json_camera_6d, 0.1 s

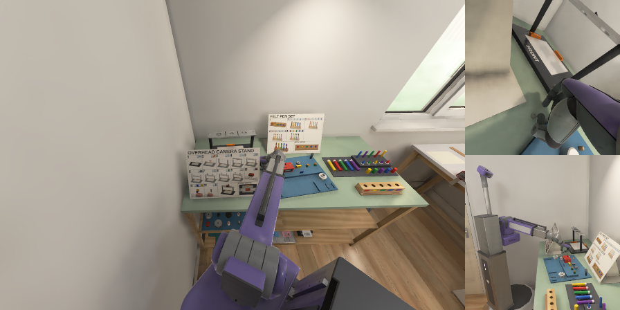R 189 98 1093, 0 73 69, -57 -56 60, 2, tips 18 32 104, 19 63 104, 6 36 87, -9 31 78, -19 33 70. Base. Head -49 44. Camera 1668, 0 -72 -69
{"arm": {"position": [0.189, 0.098, 1.093], "rotation": [-0.818, 0.396, -0.417, -0.575, -0.560, 0.596], "gripper": 0.002, "thumb": [0.018, 0.032, 0.104], "index": [0.019, 0.063, 0.104], "middle": [0.006, 0.036, 0.087], "ring": [-0.009, 0.031, 0.078], "little": [-0.019, 0.033, 0.070]}, "base": [0.000, 0.000, 0.000], "head": [-0.847, 0.759]}

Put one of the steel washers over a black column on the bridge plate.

{"arm": {"position": [0.189, 0.100, 1.094], "rotation": [-0.826, 0.389, -0.408, -0.564, -0.569, 0.599], "gripper": 0.002, "thumb": [0.018, 0.032, 0.104], "index": [0.019, 0.063, 0.105], "middle": [0.006, 0.036, 0.087], "ring": [-0.009, 0.031, 0.078], "little": [-0.018, 0.032, 0.071]}, "base": [0.000, 0.000, 0.000], "head": [-0.847, 0.759]}
